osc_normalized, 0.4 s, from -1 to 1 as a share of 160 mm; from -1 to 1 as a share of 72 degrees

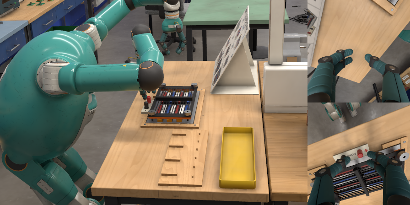R 363 -8 57, 4 5 -100, 35 93 6, 39, tips 0 -29 145, 12 28 147, -12 27 147. L 449 295 126, -1 0 -100, -93 -36 1, 28, tips 0 23 145, 12 -22 146, -12 -23 147. Base. Camera 575 -1830 779, -10 92 -39, 100 8 -6

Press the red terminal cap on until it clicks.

[0.051, -0.532, 0.185, -0.001, 0.023, -0.329, 0.12, 0.000, 0.000, 0.000, 0.000, -0.011, 0.000, 0.000, 0.000, 0.000, 0.000, 0.000, 0.000, 0.000, 0.000, 0.000, 0.56, 0.000, 0.000, 0.000, 0.000, 0.000, 0.000, 0.000, 0.000, 0.000, 0.000, 0.000, 0.000]
